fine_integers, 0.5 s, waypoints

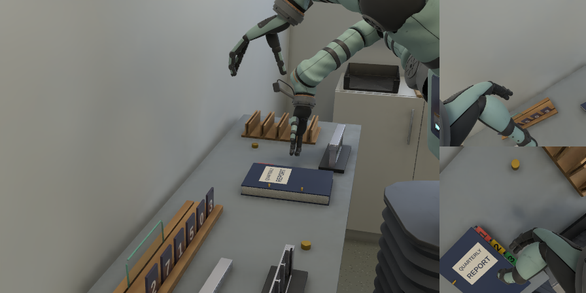R 369 -327 75, 24 86 -46, -14 -43 -89, 42, tips 12 12 104, 17 67 105, 3 67 105. L 483 -40 343, 0 0 -100, -100 0 0, 81, tips 13 10 103, 18 -89 104, 3 -90 105. Base. Camera 535 1004 571, 2 -93 -35, -100 -3 1
36873,-32676,7466,-20264,2939,-1560,4224,1214,1246,10437,1725,6733,10527,330,6728,10542,48312,-4015,34326,-22217,22189,41,8060,1271,1031,10332,1783,-8905,10425,344,-8955,10524,0,0,0

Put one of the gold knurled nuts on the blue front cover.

40762,-41363,12409,-24525,1355,-1022,4214,1228,1209,10459,1737,6741,10520,339,6742,10535,48355,-4020,34307,-22221,22214,49,8060,1271,1031,10332,1783,-8905,10425,344,-8955,10524,28,-2,0
